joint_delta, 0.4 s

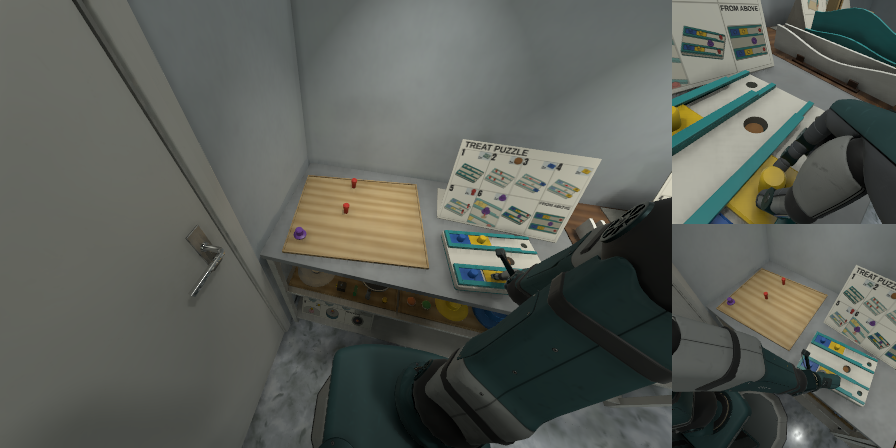R joints 43 12 144 -21 43, 406 -274 53, 47 13 -87, 24 -97 -1, 10, tips 15 29 125, 16 64 126, 7 43 70. Torso joints 530. Base. Camera 17 183 678, 64 9 -76, 14 -99 0

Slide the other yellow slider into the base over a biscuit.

R491496512487510490t500504498i501495499m500500501 B500500500
